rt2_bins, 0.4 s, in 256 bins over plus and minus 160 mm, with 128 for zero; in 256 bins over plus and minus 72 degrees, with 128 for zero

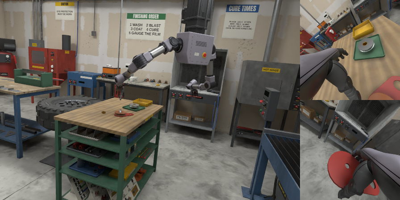R 423 -448 105, 3 -5 -100, 59 -80 6, 96, tips 15 -5 124, 27 116 118, 5 104 125, -16 103 123, -40 103 102. L 334 522 132, -3 0 -100, -89 46 3, 96, tips 15 31 111, 28 -124 112, 5 -125 114, -18 -125 109, -43 -119 90. Base. Camera -1366 1192 536, 85 -49 -21, -48 -87 9

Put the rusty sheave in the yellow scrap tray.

0 128 128 128 128 128 128 30 128 128 128 128 128 128 128 128 128 128 129 127 128 128 128 61 154 105 128 129 112 0 128 128 128 128 128 128 128 128 128 128 128 128 128 128 128 128 128 128
